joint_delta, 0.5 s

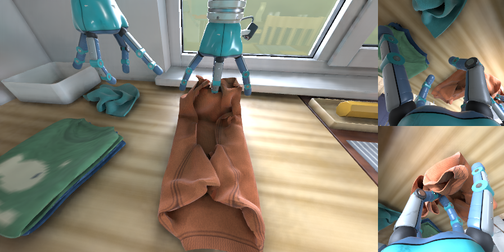R joints 77 29 -70 90 79 -90 -97, 457 -59 108, -1 1 -100, -99 14 1, 0, tips 0 -8 121, 76 0 122, 0 5 118, -75 0 122. L joints 99 48 -99 100 -79 67 59, 462 156 144, 0 0 -100, 99 -15 0, 44, tips 0 29 123, 95 0 109, 0 -28 123, -93 0 111. Torso joints 399. Base. Head 0 42. Camera 163 0 257, 74 0 -67, 0 -100 0

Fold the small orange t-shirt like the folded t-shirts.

R500499500495500501496500t500525479i500500500m500470471r500500500 L498498500495501500496501t500499500i501500499m500500500r497500497 B424500500 E500500
